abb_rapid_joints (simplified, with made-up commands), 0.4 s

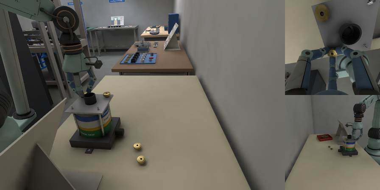R joints -24 -18 125 -5 63 163, 251 104 165, 0 0 -100, -74 -67 1, 19, tips 0 -18 145, 15 9 146, -15 9 145. Torso joints 168. Base. Camera 500 -430 431, -4 88 -47, 100 2 -5
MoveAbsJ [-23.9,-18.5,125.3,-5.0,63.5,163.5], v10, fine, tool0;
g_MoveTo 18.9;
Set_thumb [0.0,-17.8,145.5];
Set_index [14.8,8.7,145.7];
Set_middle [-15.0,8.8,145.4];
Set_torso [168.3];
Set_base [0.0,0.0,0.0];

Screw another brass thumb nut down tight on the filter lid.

MoveAbsJ [-23.6,-18.5,125.2,-4.6,63.7,164.4], v10, fine, tool0;
g_MoveTo 4.5;
Set_thumb [0.0,-6.9,140.5];
Set_index [-0.4,1.8,137.6];
Set_middle [-2.3,-0.6,137.4];
Set_base [0.0,0.1,0.0];
